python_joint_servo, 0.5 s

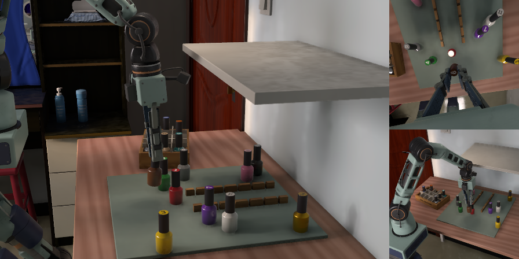R joints 61 23 37 114 -16 45 -21, 427 -212 150, 8 1 -100, 10 -100 0, 20. Torso joints 319. Base. Camera 290 -1277 536, 20 93 -30, 98 -21 0
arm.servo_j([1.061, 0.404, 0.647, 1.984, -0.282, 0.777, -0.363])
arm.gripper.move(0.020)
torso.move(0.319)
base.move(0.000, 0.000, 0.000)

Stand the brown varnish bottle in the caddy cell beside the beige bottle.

arm.servo_j([0.915, 0.320, 0.772, 2.075, -0.279, 0.817, -0.272])
arm.gripper.move(0.011)
